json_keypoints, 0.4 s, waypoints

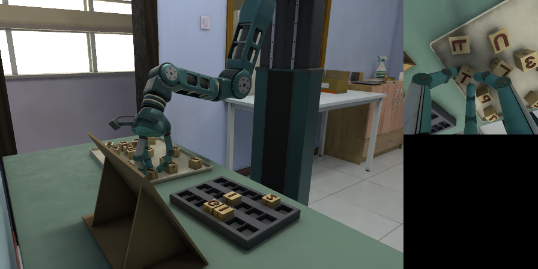R 518 -19 34, 0 0 -100, -93 -37 0, 31, tips 0 -39 153, 14 8 152, -14 8 153. Base. Camera 960 600 332, -69 -68 -27, -70 71 1
{"arm": {"points": [517.8, -19.1, 153.8, 541.6, -9.4, 33.8, 494.3, -28.5, 33.7], "thumb": [0.0, -39.0, 152.7], "index": [13.8, 8.0, 152.1], "middle": [-14.3, 8.2, 152.7]}, "base": [0.0, 0.0, 0.000]}

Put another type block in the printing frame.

{"arm": {"points": [517.8, -19.1, 153.6, 530.8, -13.8, 33.6, 505.2, -24.1, 33.6], "thumb": [0.0, -31.0, 152.7], "index": [8.8, 5.0, 153.1], "middle": [-9.3, 5.2, 152.7]}, "base": [0.1, 0.0, 0.000]}
